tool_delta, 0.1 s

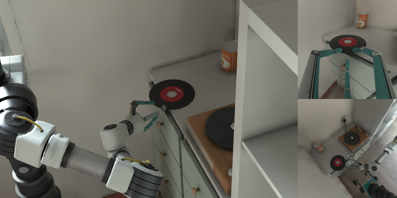R -75 1313 1429, 52 32 79, 64 47 -61, 42, tips 0 -28 200, 23 13 200, -24 14 199. Base. Camera 2132, -5 66 75, 100 8 0

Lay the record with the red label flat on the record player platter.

R498501501501501500501t500500500i500500500m500500500 B500500500
